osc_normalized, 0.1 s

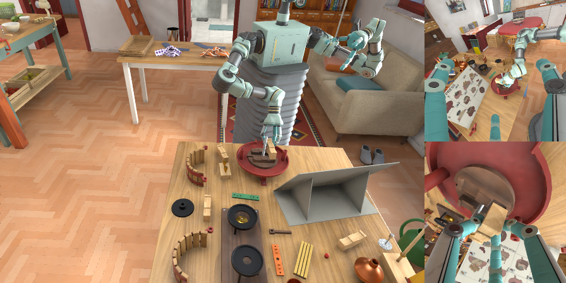R 489 -244 130, 50 -21 -84, 33 94 -4, 23, tips 0 -30 151, 12 8 146, -12 8 146. L 424 78 541, 23 -92 -32, -90 -32 28, 142, tips 0 82 147, 71 -41 147, -71 -41 147. Base. Camera 1367 -901 940, -74 28 -61, 34 94 3

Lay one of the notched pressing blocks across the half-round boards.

[0.000, 0.000, 0.000, 0.000, 0.000, 0.000, 0.88, 0.000, 0.000, 0.000, 0.000, 0.000, 0.000, 0.000, 0.000, 0.000, 0.000, 0.000, 0.000, 0.000, 0.000, 0.000, -1.00, 0.000, 0.000, 0.000, 0.000, 0.000, 0.000, 0.000, 0.000, 0.000, 0.000, 0.000, 0.000]
